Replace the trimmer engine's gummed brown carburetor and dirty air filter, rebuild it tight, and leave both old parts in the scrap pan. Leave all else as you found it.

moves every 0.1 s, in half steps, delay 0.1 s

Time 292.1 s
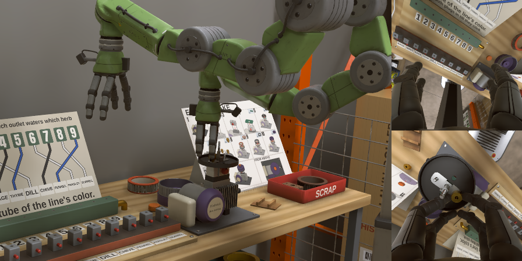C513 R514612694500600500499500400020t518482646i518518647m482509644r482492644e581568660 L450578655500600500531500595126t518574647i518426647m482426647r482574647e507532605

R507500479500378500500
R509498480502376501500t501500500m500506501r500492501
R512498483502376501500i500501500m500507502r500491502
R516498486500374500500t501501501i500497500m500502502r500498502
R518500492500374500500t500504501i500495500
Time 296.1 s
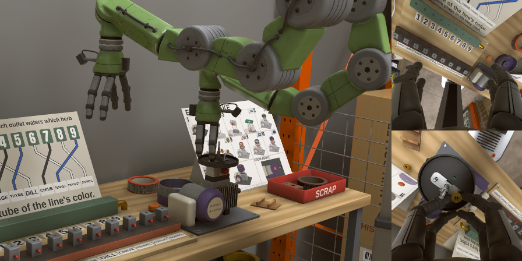C513 R514612694500600500499500400020t518483646i518518647m482508644r482492644e581569660 L450578655500600500531500595126t518574647i518426647m482426647r482574647e508532605

R507498479500378500500t501496501m500502500r500498500
R509498480502374501500t500500501m500506501r500493501
R514500484502374501500t500501500m500507502r500492502e517478489
R516500486500376500500t500503500i500497500m500502502r500498502
R519498490500374500500t500506500i500495500m500499502
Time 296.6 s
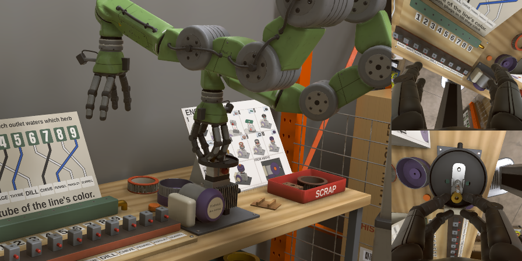C513 R516612690500600500583500444022t519481647i518519647m482515645r482485645e585566658 L450578655500600500531500595126t518574647i518426647m482426647r482574647e508532605

R519498494500382500500i500495500r500503501
R514498497500424500500t500501499i500498499m500499500r500500501
R505500498500478500500t500506497i500491496m500493497r500506497
R494500504500544500500t500511495i500484493m500486493r500514493
R485498505500594500500t500514494i500480491m500483491r500518491
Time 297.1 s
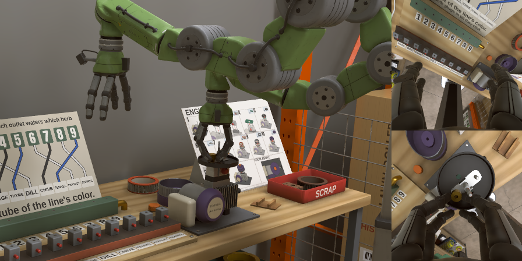C513 R518612689500600500600500495015t518484646i518515646m482507644r482492644e587563657 L450578655500600500531500595126t518574647i518426647m482426647r482574647e507532605

R483498507500620500500t500512495i500483493m500490495r500510495
R486498510502628501500t500513494i500482492m500490495r500510495
R488496515502628501500t500512495
R492496516500628500500t500509497i500486495m500492497r500508497
R496496518500628500500t500503499i500495499m500497499r500503499
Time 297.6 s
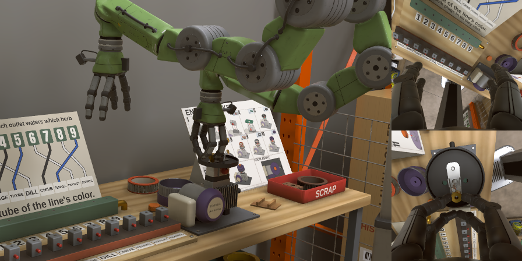C513 R514613692500600500543500410015t518485646i518515646m482506643r482494643e583567659 L450578655500600500531500595126t518574647i518426647m482426647r482574647e508532605

R500496517500620500500t501500500i500501500m500501500r500499500
R502498511500578500500t500499500i500501500m500501500r500499500
R503498503500532500500t500498500i500502500m500502500r500498500
Rt500497500m500502500r500498500
Ri500501499
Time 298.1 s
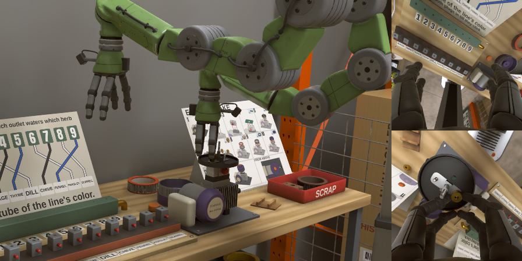C513 R514612694500600500487500401020t518483646i518518647m482508643r482491643e581569660 L450578655500600500531500595126t518574647i518426647m482426647r482574647e508532605

hold
hold
R503500499501492498500t501497500
R503500491501450498500
R504498484500404500500
R508498479499378502500
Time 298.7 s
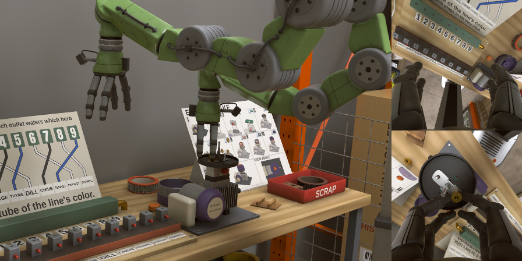C513 R514612693501600500519500402023t518480646i518519646m482509643r482491643e582568660 L450578655500600500531500595126t518574647i518426647m482426647r482574647e508532605

R511498481499374502500t500501500m500506501r500494501
R514500484502374501500m500508502r500492502
R516498486502374501500t500501501i500499501m500503503r500497503
R519498490500376500500t500503501i500497501e518474492
R519498494500384500500t500504500i500496500
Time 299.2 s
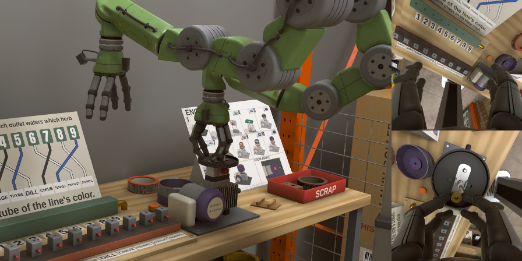C513 R517612690500600500593501464022t518481646i518519646m482515646r482485646e586565657 L450578655500600500531500595126t518574647i518426647m482426647r482574647e507532605

R514500497500424500500t500505500i500495500m500498500r500502500
R505500498500476500500t500504499i500494498m500495498r500505498
R492500504500544500500t500511495i500483493m500484493r500516493
R485500505500596500500t500517492i500475488m500476488r500523488
R483498507500622500500t500515493i500479490m500484492r500516492
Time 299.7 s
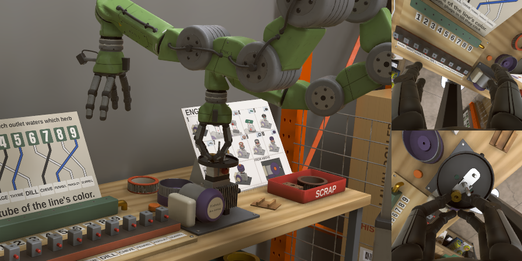C513 R517612689500600500597500476015t518485646i518515646m482505643r482494643e586563657 L450578655500600500531500595126t518574647i518426647m482426647r482574647e507532605

R486498510500626500500t500516493i500476489m500484492r500516492
R489498513502628501500t500517492i500474487m500482490r500518490
R492496516502628501500t500514494i500479490m500485492r500515492
R496496518500628500500t500505499i500493498m500495498r500505498
R500498517500618500500t501500500i500501500m500501500r500499500
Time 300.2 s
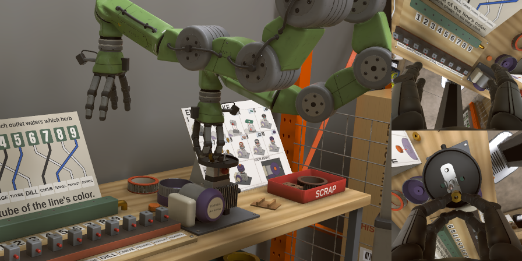C513 R514612692500600500532501405015t517485646i518515646m482505643r482494643e583567659 L450578655500600500531500595126t518574647i518426647m482426647r482574647e508532605

R502498511500576500500t501499500i500501500m500501500r500499500
R504498501500524500500t501499499i500502500m500502500r500498500
R503498491500458500500t500498500i500502500m500502500r500498500
R504500482500406500500t500497500i500502500m500502500r500498500
R508498479500378500500t500497500
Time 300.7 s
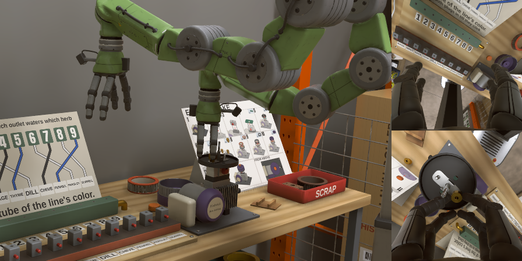C513 R514612693500600500509500400021t518482646i518519647m482508644r482491644e581569660 L450578655500600500531500595126t518574647i518426647m482426647r482574647e508532605

R511498481500374500500i500500499
R512498483500374500500t501500500m500507501r500494501
R515500488500374500500t501502501i500497500m500503503r500497503
R518498492500374500500t500504501i500496501
R519498494500382500500t500504501
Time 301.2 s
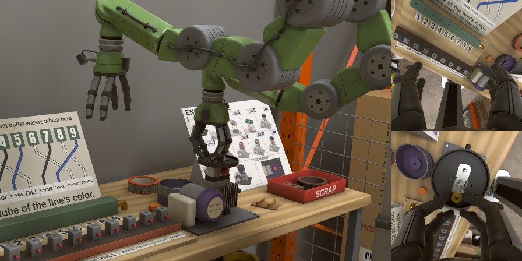C513 R517612690500600500597500474020t519482647i518517647m482513646r482487646e586564657 L450578655500600500531500595126t518574647i518426647m482426647r482574647e507532605

R514498497499424502500t500505500i500495500
R505500498500478500500t500506498i500492497m500493497r500507497
R494500500500544500500t500514493i500482491m500482491r500518491
R487500502500596500500t500515493i500481491m500482491r500518491
R483498507502622501500t500515493i500480491m500485493r500514493
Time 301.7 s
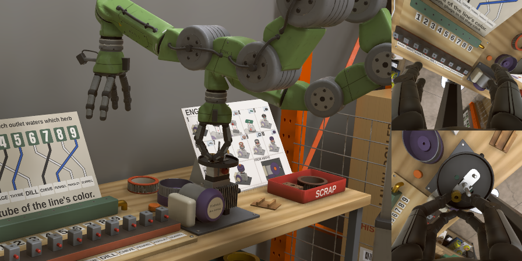C513 R518612689500600500599500486015t518485647i518515646m482506644r482494643e587563657 L450578655500600500531500595126t518574647i518426647m482426647r482574647e507532605

R484498509502626501500t500517492i500476489m500482491r500517491
R488498510500626500500t501511495i500483493m500490495r500510495
R491496514500626500500t501512495i500480492m500488494r500513494
R495498515500626500500t501515493i500478490m500485492r500515492e483510511
R498498516500618500500t501518492i500475488m500482490r500518490e488508510
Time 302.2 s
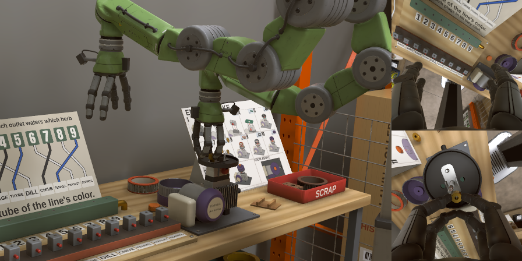C513 R514612693500600500521500402015t517485646i518516646m482505644r482494643e582568660 L450578655500600500531500595126t518574647i518426647m482426647r482574647e508532605

R502498511500578500500t501520490i500472485m500480488r500521488
Ri500473486
R503498499502506501500t501516493i499476489m500483491r500517491
Rt501517492i499474487m500481489r500519490
Rt501518491i499473486m500480488r500520489
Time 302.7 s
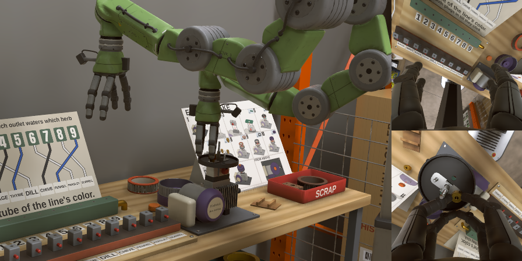C513 R514612694500600501487501401014t517486646i518515646m482505644r482494643e581569660 L450578655500600500531500595126t518574647i518426647m482426647r482574647e508532605

Rt501514494i499479491m500485492r500516492
Rt500505499i500493498m500495498r500505498
Rt500499500i500501500m500501500r500499500
Rt500499500i500501500m500501500r500499500
Rt500498500i500501500m500501500r500498500
Rt500498500i500502500m500502500r500498500
Rt500496500i500503500m500503500r500498500
hold
Rt500496500i500500499m500501500
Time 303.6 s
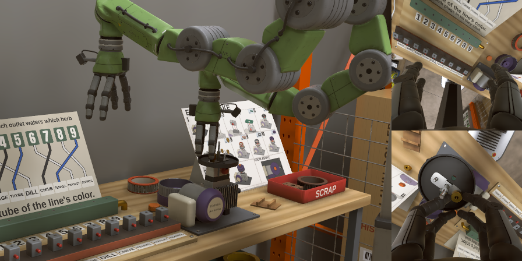C513 R514612694500600501487501401020t517483646i518519647m482509644r482491644e581569660 L450578655500600500531500595126t518574647i518426647m482426647r482574647e507532605

R503498499
R503498497500492500500t501496501i500499500
R503498491500450500500
R504500484500406500500
R507500481500380500500m500501500r500499500
R511498483500374500500t500502500m500507501r500494501
